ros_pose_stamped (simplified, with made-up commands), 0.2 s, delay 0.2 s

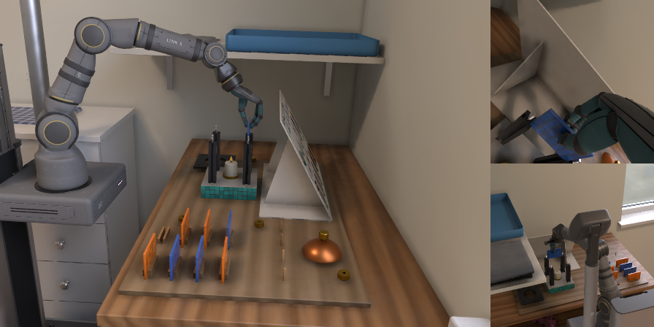R 565 137 1017, 0 -3 -100, 100 0 0, 2, tips 14 31 104, 21 45 106, 6 45 106. Base. Camera 630 -1106 1344, -6 94 -34, 100 7 3
pose: {position: {x: 0.5649, y: 0.1372, z: 1.0175}, orientation: {x: 0.706, y: 0.708, z: -0.012, w: 0.010}}
gripper: {position: 0.0015}
thumb: {thumb_x: 0.0137, thumb_y: 0.0306, thumb_z: 0.1043}
index: {index_x: 0.0210, index_y: 0.0445, index_z: 0.1055}
middle: {middle_x: 0.0059, middle_y: 0.0449, middle_z: 0.1055}
base: {forward: 0.0000, left: 0.0000, turn_left: 0.000}

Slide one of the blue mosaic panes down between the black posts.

pose: {position: {x: 0.5645, y: 0.1367, z: 0.9945}, orientation: {x: 0.706, y: 0.708, z: -0.011, w: 0.010}}
gripper: {position: 0.0000}
thumb: {thumb_x: 0.0150, thumb_y: 0.0363, thumb_z: 0.1025}
index: {index_x: 0.0201, index_y: 0.0416, index_z: 0.1045}
middle: {middle_x: 0.0055, middle_y: 0.0421, middle_z: 0.1043}
